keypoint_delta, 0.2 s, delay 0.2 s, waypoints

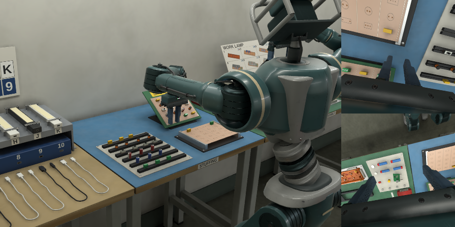R 467 423 1682, 0 100 0, -77 0 -64, 110. L 36 668 1618, 0 100 0, -77 0 -64, 27. Base. Camera 732, 1 37 93, 100 -3 0

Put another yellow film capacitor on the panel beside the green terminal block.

R500500500 L377502449497499500497500500 B500500500
